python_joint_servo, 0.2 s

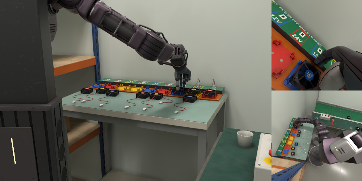R joints -12 56 13 76 55 -44 4, 391 -555 41, 0 0 -100, 93 -37 0, 62, tips 12 2 104, 20 76 105, 5 77 105, -8 34 56, -18 32 50. Torso joints 732. Base. Camera -962 -442 379, 97 7 -25, 6 -100 -3
arm.servo_j([-0.215, 0.978, 0.234, 1.331, 0.966, -0.773, 0.070])
arm.gripper.move(0.062)
arm.move_thumb(0.012, 0.002, 0.104)
arm.move_index(0.020, 0.076, 0.105)
arm.move_middle(0.005, 0.077, 0.105)
arm.move_ring(-0.008, 0.034, 0.056)
arm.move_little(-0.018, 0.032, 0.050)
torso.move(0.732)
base.move(0.000, 0.000, 0.000)

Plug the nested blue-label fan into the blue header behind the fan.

arm.servo_j([-0.249, 1.005, 0.272, 1.380, 0.972, -0.808, 0.100])
arm.move_thumb(0.012, 0.002, 0.105)
arm.move_index(0.020, 0.077, 0.105)
arm.move_little(-0.017, 0.032, 0.049)
